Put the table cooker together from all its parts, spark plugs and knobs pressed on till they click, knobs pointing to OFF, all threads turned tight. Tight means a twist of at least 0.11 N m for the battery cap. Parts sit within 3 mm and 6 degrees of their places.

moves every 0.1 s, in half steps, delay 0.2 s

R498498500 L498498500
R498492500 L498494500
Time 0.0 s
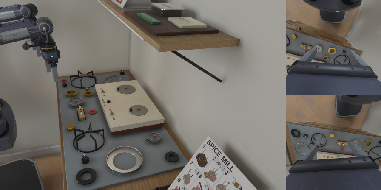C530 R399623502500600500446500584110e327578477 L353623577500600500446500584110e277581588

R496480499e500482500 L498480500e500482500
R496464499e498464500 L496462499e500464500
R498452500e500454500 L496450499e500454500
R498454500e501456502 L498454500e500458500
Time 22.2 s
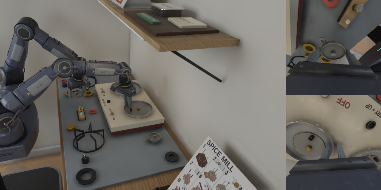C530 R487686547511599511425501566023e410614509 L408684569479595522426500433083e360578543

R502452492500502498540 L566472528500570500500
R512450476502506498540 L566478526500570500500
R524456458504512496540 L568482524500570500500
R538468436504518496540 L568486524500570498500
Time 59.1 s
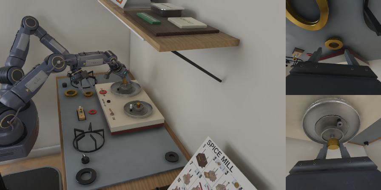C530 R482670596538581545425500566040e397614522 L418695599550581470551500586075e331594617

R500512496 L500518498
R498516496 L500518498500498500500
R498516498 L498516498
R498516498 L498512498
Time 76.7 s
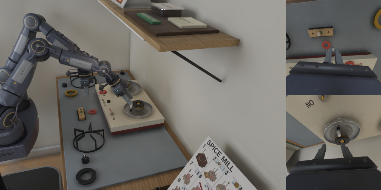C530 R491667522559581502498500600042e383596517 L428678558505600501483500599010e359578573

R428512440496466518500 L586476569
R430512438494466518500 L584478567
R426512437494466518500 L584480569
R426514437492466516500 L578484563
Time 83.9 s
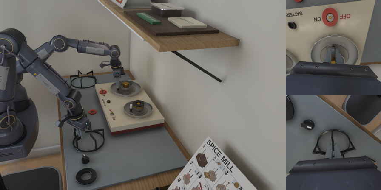C530 R435688473508599513417500556005e379571464 L468679590507600501484500599010e387608580

R504420506500502500500e454488476 L492500500
R520424520500504500500e476492498
R538432536502506498500e498498524
R556444552502510498500e520504550 L498498502
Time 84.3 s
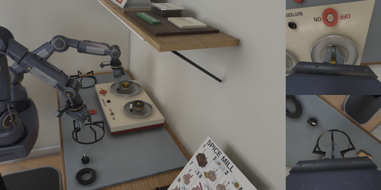C530 R436675474508599512418499557005e369568459 L468679590506600501484500599019e387608580

R564452560500512498500 L498498502
R572458569500512498500 L498490500
R574460571502510498500 L496480500
R576464573502512498500 L488468500500504498500
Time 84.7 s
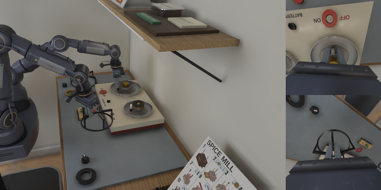C530 R447663484509599512422500562005e372569468 L468679591505600501484500599023e387608580

R576468571500512498500 L478462502500508498540
R576472573500512498500e560546568 L458468504500514496540
R578474573502512498500e564554564 L438480506500522494540
R578480573502512498500 L420494509500528494540
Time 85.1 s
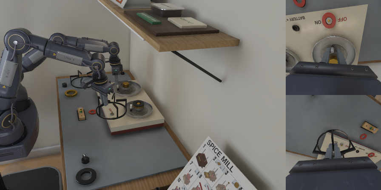C530 R463656499510599511427500569005e382575481 L466673591506600501487500599023e384604581

R580486573502512498500 L408502509500534492540
R580498571500512498500 L402508511500538492540
R572510567502512496500 L400512511498538492540
R558528554502510496500 L400516509496536492533
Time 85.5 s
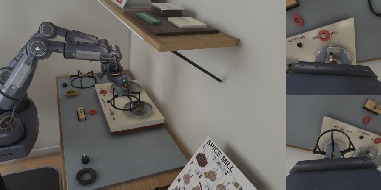C530 R480652514510599510434500575005e396587493 L451671593511599500506500600049e369590587

R544540538502506496500 L402518507496536492500
R528544524 L398520507498538492500
R514538512502502498500 L400522509498536494500
R504528504 L400524509496536494500
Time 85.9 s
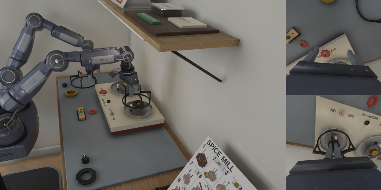C530 R492658526512599509439500579005e410604498 L430675595517598494533500594096e350581593

R502516500 L402528507494536494500
L400534509494536494500
R498498498 L406536509494536494500
L418538505496532494500
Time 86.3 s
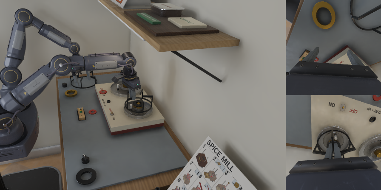C530 R495665528512599509440500580005e412607499 L409680598520597486557500582096e333578596

L430542506496526496500
L452540502496518498500
L466540502498512500500
L482530500500506500500
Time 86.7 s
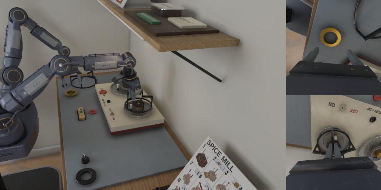C530 R494665528512599509440500580005e412607500 L392688600521595478574499568096e325578598

L492518500
hold
L498502498
hold
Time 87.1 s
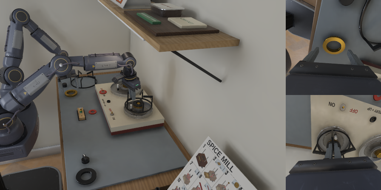C530 R495665528512599509440500580005e412607500 L388695600520595476577500563096e326580601

hold
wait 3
R498498496 L500498498
hold
L500498498
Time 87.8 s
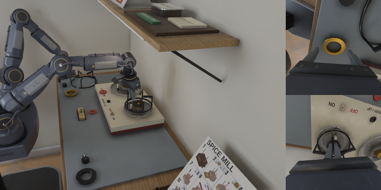C530 R495665528512599509440500580005e412607500 L387696600519595476577500563096e327580601

hold
hold
L498498498
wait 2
R500500496 L500502498
R500504496 L504506498500502500500
R500510496 L504512498
R498512498 L502516498
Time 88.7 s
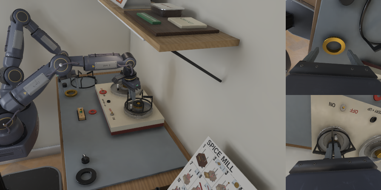C530 R495666527512599509440500580005e412607499 L388696600519595476577500563096e327580602

R498514498 L500518498
R498516498 L498516498
R498516498 L498512498
R498512498 L498508498500500498481
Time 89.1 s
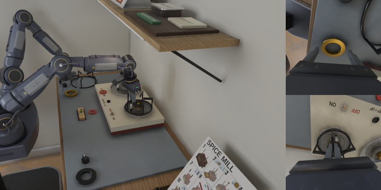C530 R495669527512599509440500580005e412607500 L389699600519595476578500563096e329582604

R498508498
R498504498 L498498498500500500500
L500498498
L500498500
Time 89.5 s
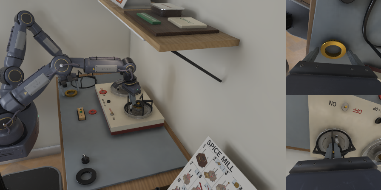C530 R495672527512599509440500580005e412608500 L388701600520595476578500563096e330583605

hold
hold
L498498498500500500493
L498498498500500500504
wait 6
R498498498500500500517 L500490498
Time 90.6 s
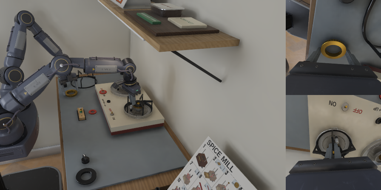C530 R495673527512599509440500580005e412608500 L388701600519595476578500563082e330583605

L500478498
L504460498500498500500
L514444498500496500500
L538436496500490500500
L564436494500484500500
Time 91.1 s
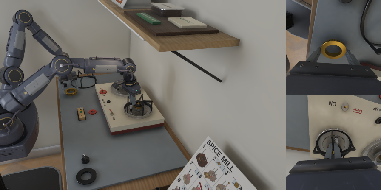C530 R495673527512599509440500580005e412608500 L389697600519595476578500563082e328581603

R500492498 L584444495500478500500
R498480498 L598446493500472498500
R494464498 L606452493500470498500
R486452500e490488502 L606456493500470498500
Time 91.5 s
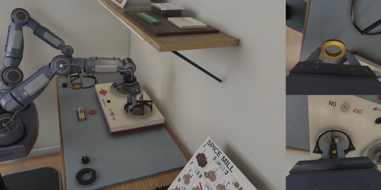C530 R495672527512599509440500580022e412608500 L401684599522595478570501571082e329579599

R466458504500496502503e474472510 L608460493500470500500
R442472508498494502500e454454514 L610462493502470500500
R418490511496494504500e436444516 L610466493502470498500
R400502513496494504500e424442517 L610468493500470498500
